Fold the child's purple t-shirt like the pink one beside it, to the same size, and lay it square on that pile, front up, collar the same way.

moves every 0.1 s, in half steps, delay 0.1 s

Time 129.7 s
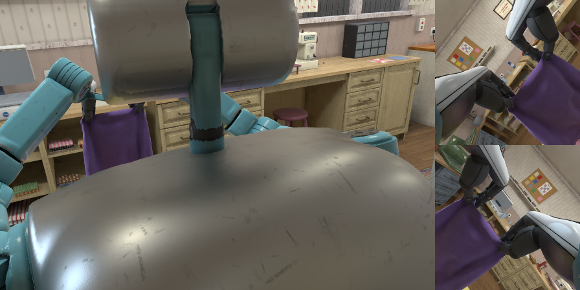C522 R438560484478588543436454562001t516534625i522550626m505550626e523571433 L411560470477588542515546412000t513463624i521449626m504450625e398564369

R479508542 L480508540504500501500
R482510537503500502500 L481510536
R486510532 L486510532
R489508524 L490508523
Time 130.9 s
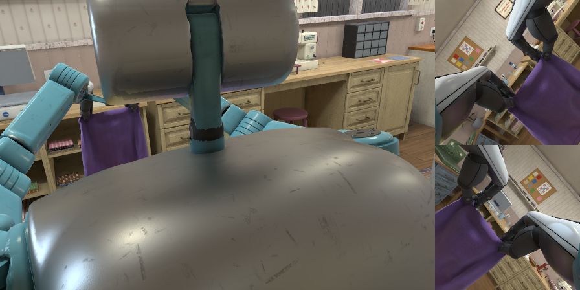C522 R432563495477587544437452561001t516534625i522550626m505550626e517567432 L406563481477587544514548413000t513463624i521449626m504450625e404561373

hold
hold
hold
hold
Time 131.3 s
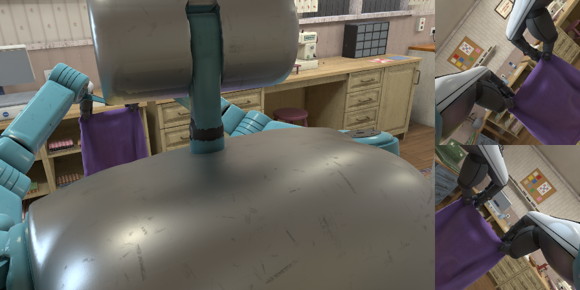C522 R432563495477587544437452561001t516534625i522550626m505550626e517567432 L406563481477587544514548413000t513463624i521449626m504450625e404561373

hold
hold
hold
hold
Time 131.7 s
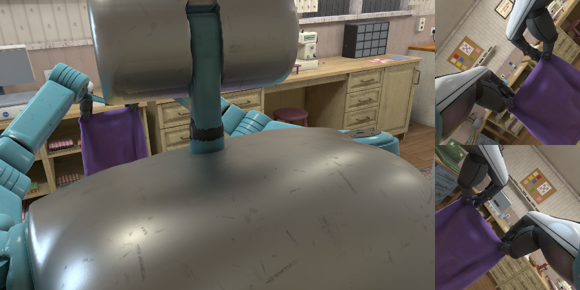C522 R432563495477587544437452561001t516534625i522550626m505550626e517567432 L406563481477587544514548413000t513463624i521449626m504450625e404561373

hold
R501506498 L501506498
R502512497 L502512497
R505520494 L502520494
R506524489 L506524489e487514490
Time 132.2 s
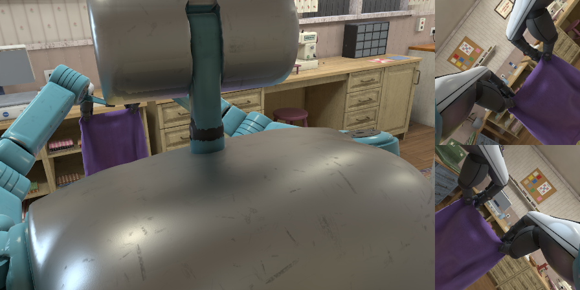C522 R433565495477587544437452561001t516534625i522550626m505550626e518569432 L406565481477587544514548413000t513463624i521449626m504450625e403563373

R509526484 L508524483503502500500
R510522480503500500500 L511520478
R513520472 L513520472
R517518468502498501500 L517518468502500501500
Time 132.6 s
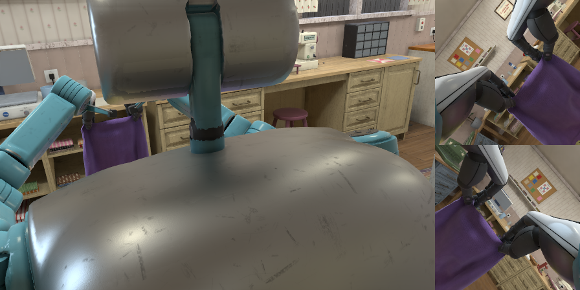C522 R434569492477586545437451561001t516534625i522550626m505550626e521574432 L407569477477586545514549414000t513463624i521449626m504450625e400567370

R518516466502498501500 L517518465
R518518466502500501500 L517518465502500501500
R517520468502500501500 L515520466
R516522469504500501500e525526496 L516522469502500501500
